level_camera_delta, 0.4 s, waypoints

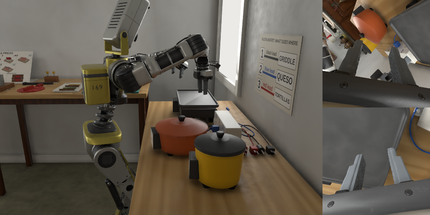R 221 334 1394, 4 100 3, 44 1 -90, 38. L 90 259 1526, -13 54 -83, 81 54 23, 44. Base. Camera 504, 0 29 96, 100 1 0

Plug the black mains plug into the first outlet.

R560514364516549512500 L500500500 B500500500
